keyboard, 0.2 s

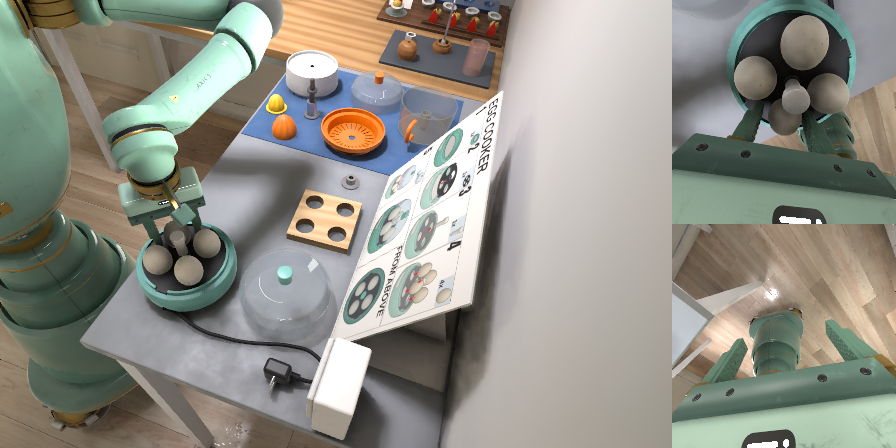R -495 561 181, 0 100 0, -75 0 -67, 110. L -230 585 429, 0 100 1, -90 0 -43, 54. Base. Camera 1517, 5 78 62, 100 -7 0

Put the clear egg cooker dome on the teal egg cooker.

L> r7
